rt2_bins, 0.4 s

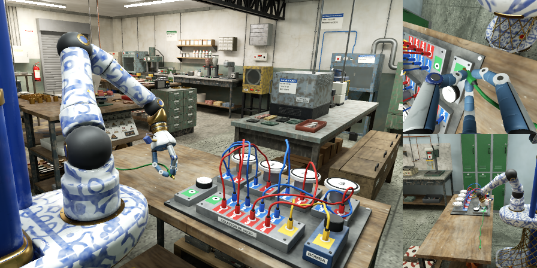R 368 30 964, -16 -52 -84, 18 82 -54, 10, tips 0 -14 143, 12 5 145, -11 4 145. Base. Camera -281 -651 1363, 74 62 -26, 65 -76 3

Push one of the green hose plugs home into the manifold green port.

0 131 107 154 185 127 66 242 128 128 128 127 128 128 128 129 127 128 128 128
